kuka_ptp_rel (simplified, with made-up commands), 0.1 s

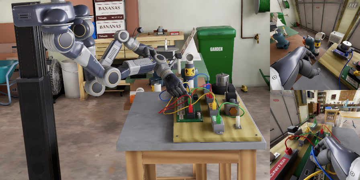R joints -46 54 4 35 -58 -95 143, 598 41 62, 61 -7 -79, 1 -100 9, 5, tips 18 33 124, 18 62 126, 6 45 63, -10 43 56, -22 41 51. L joints -3 12 32 131 2 -91 42, 442 335 174, 52 -30 -80, -50 -86 -1, 18, tips 15 -24 124, 15 -70 126, 6 -44 74, -10 -40 66, -22 -39 59. Torso joints 604. Base. Camera 548 -1758 556, -11 96 -24, 99 10 -5

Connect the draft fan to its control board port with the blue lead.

R: PTP_REL {A1 0.01, A2 0.03, A3 0.01, A4 -0.07, A5 0.00, A6 0.03, A7 0.02}
R: GRIP(15.3)
R: SET_thumb({thumb_x -0.7, thumb_y -15.2, thumb_z 1.1})
R: SET_index({index_x -0.9, index_y 16.1, index_z 1.2})
R: SET_little({little_x -1.1, little_y 0.8, little_z 1.2})
L: GRIP(17.4)
